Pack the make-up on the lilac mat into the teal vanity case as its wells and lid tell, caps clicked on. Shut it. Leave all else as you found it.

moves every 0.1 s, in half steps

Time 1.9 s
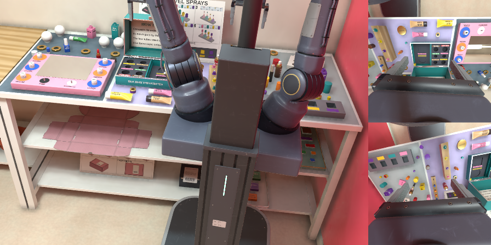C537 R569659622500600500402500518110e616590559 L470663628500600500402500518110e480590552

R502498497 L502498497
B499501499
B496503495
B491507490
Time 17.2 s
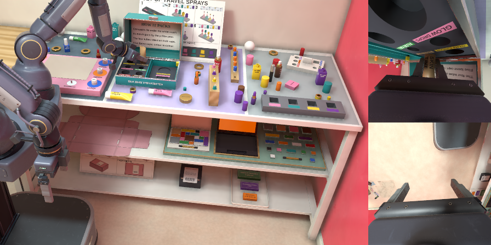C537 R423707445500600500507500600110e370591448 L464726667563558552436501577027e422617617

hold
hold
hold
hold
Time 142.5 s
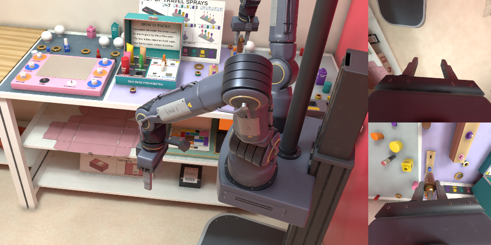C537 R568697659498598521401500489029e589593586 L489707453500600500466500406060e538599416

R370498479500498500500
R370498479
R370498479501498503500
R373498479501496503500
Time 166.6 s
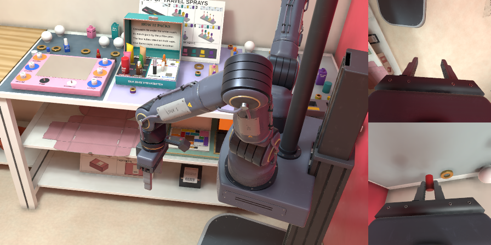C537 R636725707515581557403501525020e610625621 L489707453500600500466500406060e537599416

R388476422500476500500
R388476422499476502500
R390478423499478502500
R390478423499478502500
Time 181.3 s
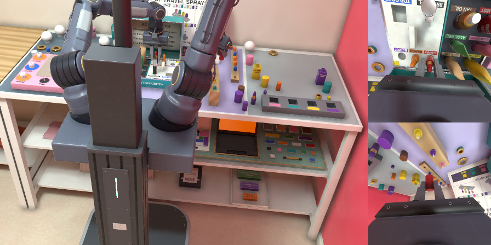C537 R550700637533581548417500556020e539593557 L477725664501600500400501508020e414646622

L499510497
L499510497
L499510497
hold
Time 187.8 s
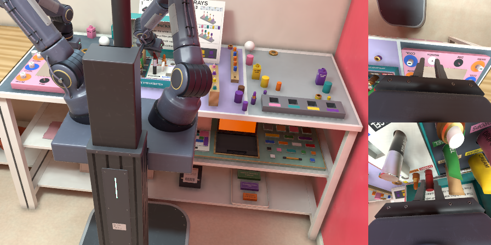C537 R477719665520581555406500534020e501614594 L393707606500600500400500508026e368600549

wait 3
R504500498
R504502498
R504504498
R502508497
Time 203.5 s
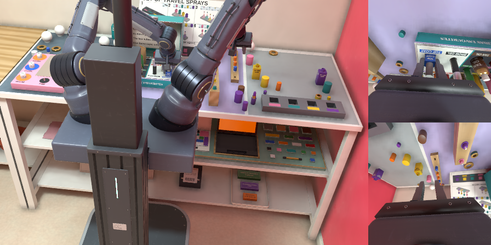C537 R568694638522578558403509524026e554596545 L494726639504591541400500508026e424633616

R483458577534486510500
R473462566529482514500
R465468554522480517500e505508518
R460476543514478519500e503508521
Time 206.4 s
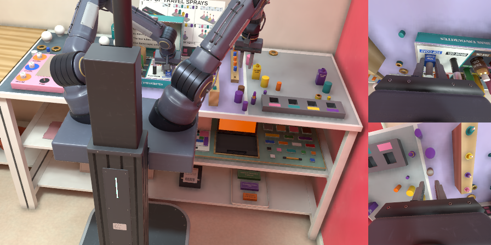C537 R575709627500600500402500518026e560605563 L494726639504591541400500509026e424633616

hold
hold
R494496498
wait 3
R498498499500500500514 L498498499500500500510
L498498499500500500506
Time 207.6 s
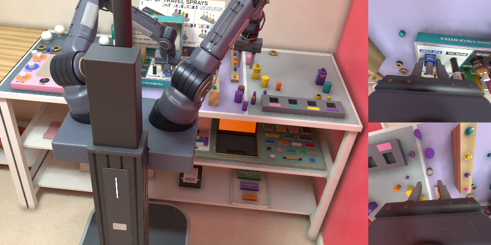C537 R574708627500600500402500518040e560605563 L494726639504591541400500509032e424633616

R498500499 L498496499
R497516498 L498482499
R498534499 L498466496
R498556499 L498454496
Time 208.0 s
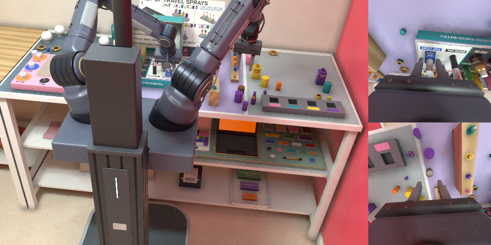C537 R574712627500600500402500518040e561607565 L494723639504591541400500508032e423631615

R498570499 L493446493
R497562498 L472446477497500501500e463468483
R498542496 L446450458494500501500e442462479
R497518498 L421464438490500501500e426458471
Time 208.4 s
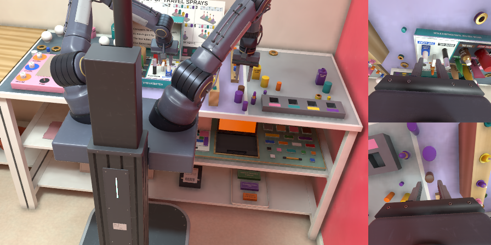C537 R574725627500600500402500518040e564612571 L488712635503592540400500509032e415623611

R498504499 L403478425488500500500e417456462
L392486424487498501500e408460454
L384488429486498503500e402462445
L380490438484500502500e398466433
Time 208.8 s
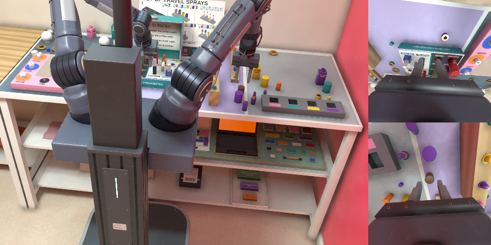C537 R574726627500600500402500518040e564613571 L466708620503595532400500508032e396614601

L375492449484500502500e395466416
L374498463484500502500e401470404
L372500473483500501500e413474395
L368500478483498501500e428474388
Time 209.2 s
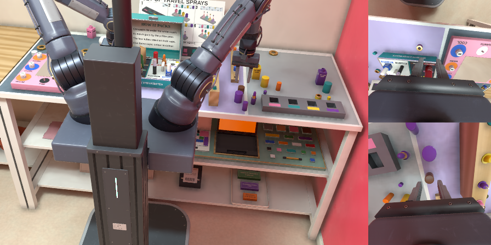C537 R574726627500600500402500518040e564613571 L440707612502598521400500509032e375607581

L366500482483498501500e449474385
L371500482484500502500e472478393
L371500482483500503500
L378500482484500502500
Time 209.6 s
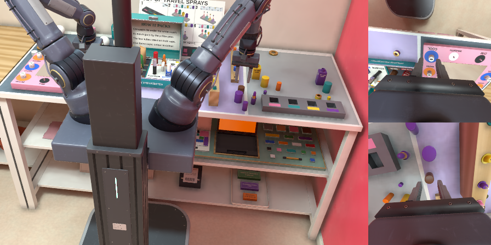C537 R574726627500600500402500518040e564613572 L412707608501600509400500508032e368602557

L390500485486500503500
L415500487491500503500
L446500491494500501500e497500483
L473498494
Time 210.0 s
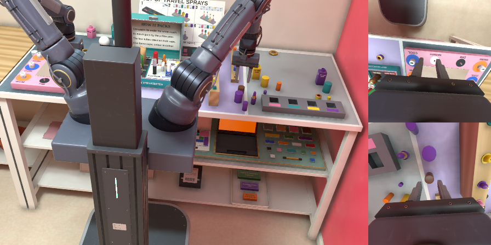C537 R574726627500600500402500518040e564613572 L394707606500600501400500508032e369599549

hold
L499498497499500502500
hold
hold
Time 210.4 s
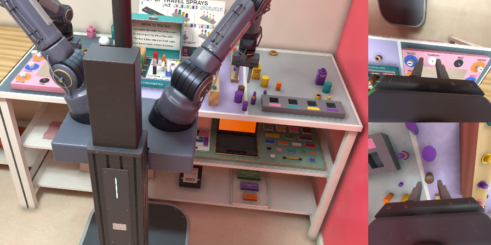C537 R574726627500600500402500518040e564613572 L393707606500600500400500508032e369600549

hold
hold
hold
R501500498 L501500498
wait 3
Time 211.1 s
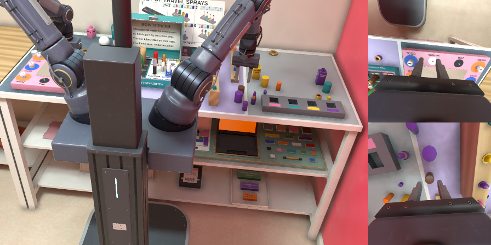C537 R574726627500600500402500518040e564613572 L393707606500600500400500507032e369600549

R499516497
R501534498
R502542497
R502542497
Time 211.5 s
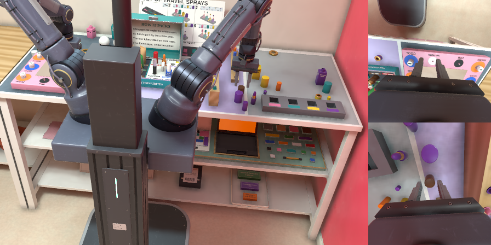C537 R574733627500600500402500518040e565616574 L393707606500600500400500507032e369600549

R499536497
R498528499
R499514497
R501504498
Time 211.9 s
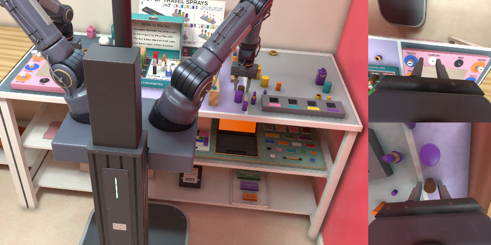C537 R574738627500600500402500518040e566619577 L393707606500600500400500507032e369600549

hold
hold
R498498499500498500460
hold
hold
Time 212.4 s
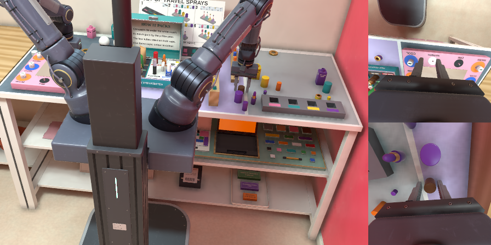C537 R574738627500600500401500517034e566619577 L393707606500600500400500507032e369600549

hold
hold
hold
R499496497
R498478499
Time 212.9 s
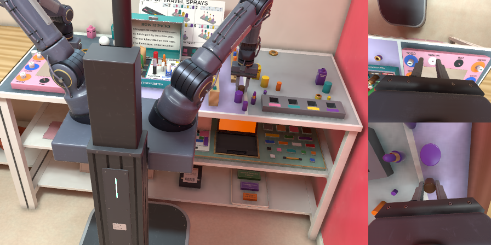C537 R574738627500600500401500517028e566619577 L393707606500600500400500507032e369600549

R490458501
R465436503
R437420504
R418406508500498500500
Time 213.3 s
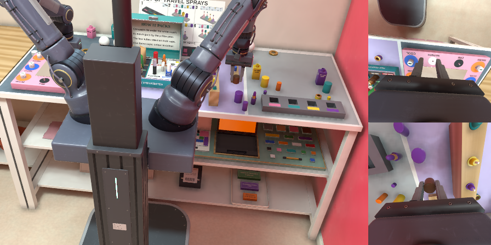C537 R565723628500600500401500517028e561611573 L393707606500600500400500507032e369600549

R409404507
R401402509500498500500
R395412510500498500500
R387426512e468478486
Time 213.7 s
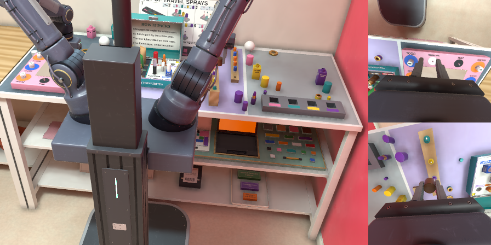C537 R544704630501600500401501515028e551601566 L393707606500600500400500507032e369600549

R379442514499498502500
R371460514499496502500
R366476515500496500500
R366492515502496501500
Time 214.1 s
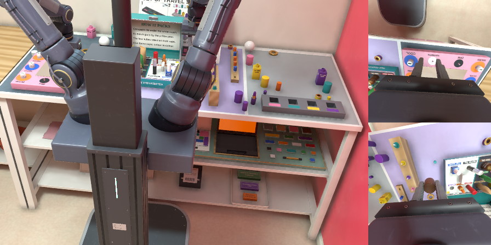C537 R516696634501600500401501513028e544600569 L393707606500600500400500507032e369600549

R363500515
R363510515500498500500
R367518513500496500500
R367526513
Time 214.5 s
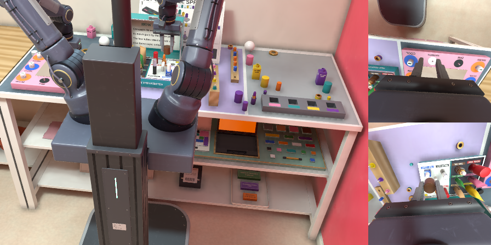C537 R487699637501600500401501511028e531603581 L393707606500600500400500507032e369600549

R369532514502496501500
R379536514
R394536512e433540547
R428534508501498503500e455534535
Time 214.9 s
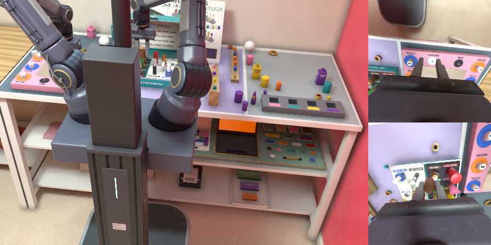C537 R462707640501600500400501509028e514610592 L393707606500600500400500507032e369600549

R465532503
R488520500
hold
hold
hold
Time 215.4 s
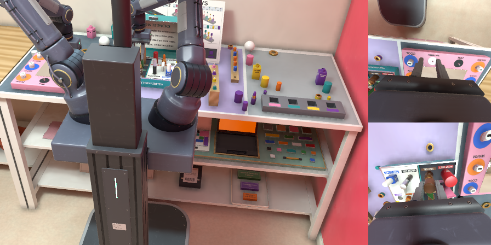C537 R459711641500600500400500508028e511613595 L393707606500600500400500507032e369600549

hold
hold
R504498498
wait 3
R503502499
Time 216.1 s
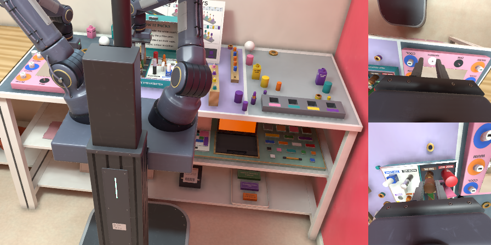C537 R460711641500600500400500508028e511613595 L393707606500600500400500507032e369600549

R504506501
R503508502
R503508502
R504510501500502500500
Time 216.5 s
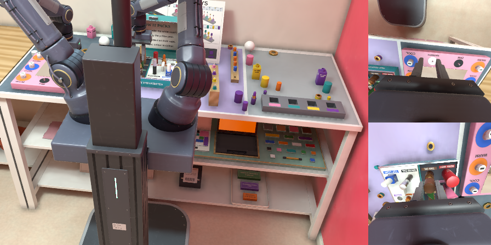C537 R460713641500600500400500508028e511614596 L393707606500600500400500507032e369600549

R503510499
R501510498
R501510498
R502510497
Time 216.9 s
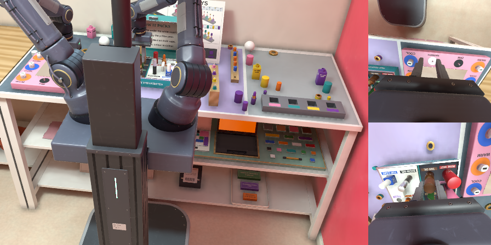C537 R460715641500600500400500509028e510615597 L393707606500600500400500507032e369600549

R502510497
R501510498
R501510498
R503508499
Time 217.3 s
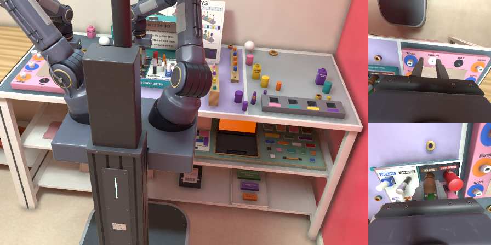C537 R460718641500600500400500509028e509616598 L393707606500600500400500507032e369600549

R504508498
R502510497
R501510498
R501510498
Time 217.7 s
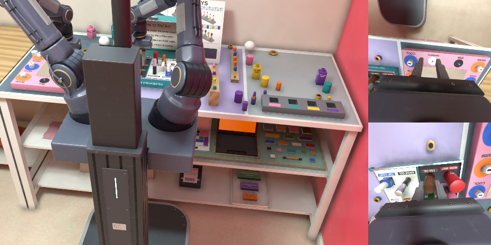C537 R460719641500600500400500509028e509617598 L393707606500600500400500507032e369600549

R501512498
R501516498
R501520498
R502524497
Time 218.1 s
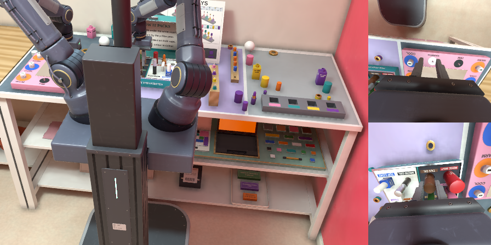C537 R460719641500600500400500509028e509617599 L393707605500600500400500507032e368600549

R501500498
hold
hold
hold
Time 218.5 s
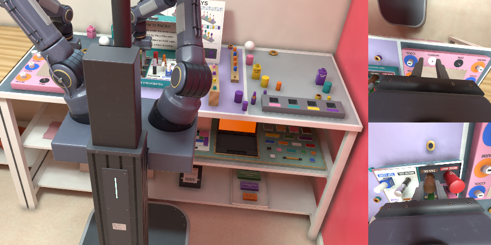C537 R460719641500600500400500509028e509617598 L393707606500600500400500507032e369600549

hold
hold
R503500499500500500510
R503500499502500501507
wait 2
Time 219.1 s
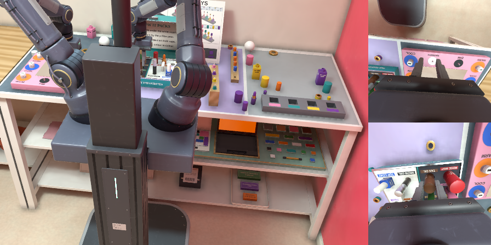C537 R460719641500600500400500509034e509617598 L393707606500600500400500507032e369600549

hold
hold
R501496498
R501484498
R502466497
